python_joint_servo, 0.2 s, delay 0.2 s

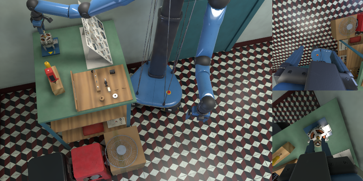R joints 85 53 46 0 -93 0, 144 -866 186, 1 -10 -99, -99 -10 0, 27. L joints 2 28 81 0 -109 -2, 595 231 130, 0 0 -100, 0 -100 0, 94. Torso joints 742. Base. Camera 1103 -108 1356, -46 -3 -89, -15 99 4
right.servo_j([1.475, 0.922, 0.803, 0.004, -1.622, -0.005])
right.gripper.move(0.027)
left.servo_j([0.031, 0.489, 1.420, 0.000, -1.908, -0.031])
left.gripper.move(0.094)
torso.move(0.742)
base.move(0.000, 0.000, 0.000)

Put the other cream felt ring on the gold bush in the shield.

right.servo_j([1.476, 0.928, 0.665, 0.004, -1.490, -0.006])
right.gripper.move(0.026)
